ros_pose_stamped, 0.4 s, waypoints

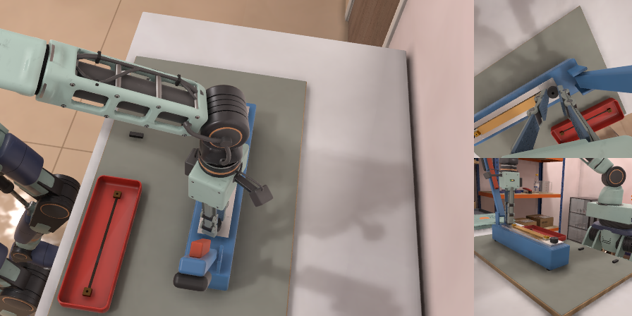R 593 -129 132, 0 0 -100, -27 -96 0, 24. Base. Camera 635 -595 988, -2 58 -82, 99 14 7
pose: {position: {x: 0.5926, y: -0.1294, z: 0.1319}, orientation: {x: 0.991, y: -0.135, z: -0.002, w: 0.002}}
gripper: {position: 0.0240}
base: {forward: 0.0000, left: 0.0000, turn_left: 0.000}

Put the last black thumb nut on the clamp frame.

pose: {position: {x: 0.5922, y: -0.1292, z: 0.1284}, orientation: {x: 0.990, y: -0.141, z: -0.001, w: 0.002}}
gripper: {position: 0.0164}
base: {forward: -0.0002, left: 0.0000, turn_left: 0.000}
